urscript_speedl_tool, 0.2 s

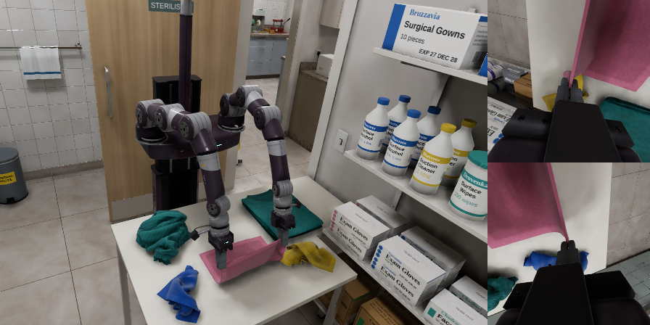R 14 893 857, 13 96 -25, 48 -28 -83, 2. L 248 889 995, 14 96 -24, -48 28 83, 7. Base. Camera 1815, 5 48 87, 99 -10 0

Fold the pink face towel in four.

speedl(in_tool([0.013, -0.070, -0.024, -0.21, 0.00, 0.04]), a=5) # right
rq_move(255) # right
speedl(in_tool([-0.013, 0.082, -0.025, 0.20, 0.01, 0.04]), a=5) # left
rq_move(243) # left
set_base([0.000, 0.000, 0.00])
